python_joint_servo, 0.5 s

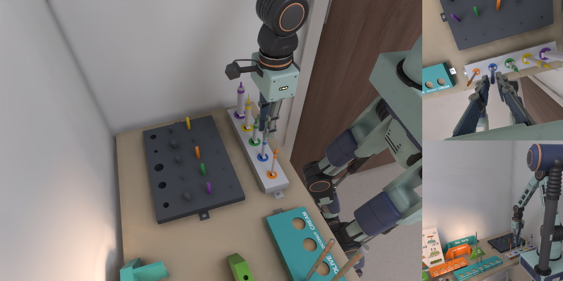R joints 16 22 20 130 -15 30 4, 394 9 122, 0 0 -100, 19 -98 0, 19. Torso joints 393. Base. Camera 538 466 608, -1 -67 -75, -99 9 -6
arm.servo_j([0.282, 0.390, 0.342, 2.260, -0.254, 0.523, 0.071])
arm.gripper.move(0.019)
torso.move(0.393)
base.move(0.000, 0.000, 0.000)

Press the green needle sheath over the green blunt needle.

arm.servo_j([0.324, 0.324, 0.394, 2.203, -0.201, 0.645, 0.026])
arm.gripper.move(0.028)
